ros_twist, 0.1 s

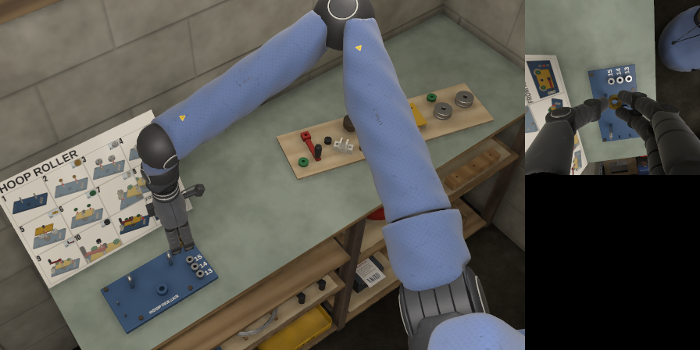R 586 -568 145, -2 1 -100, -39 92 2, 11, tips 0 -17 177, 15 18 178, -15 16 178. Base. Camera 371 236 1407, 1 -62 -79, -100 1 -2

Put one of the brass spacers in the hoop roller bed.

twist: {linear: {x: 0.000, y: 0.000, z: 0.000}, angular: {x: 0.00, y: 0.00, z: 0.00}}
gripper: {position: 0.000}
thumb: {thumb_x: 0.000, thumb_y: 0.000, thumb_z: 0.000}
index: {index_x: 0.000, index_y: 0.000, index_z: 0.000}
middle: {middle_x: 0.000, middle_y: 0.000, middle_z: 0.000}
cmd_vel: {linear: {x: -0.005, y: 0.004}, angular: {z: 0.03}}
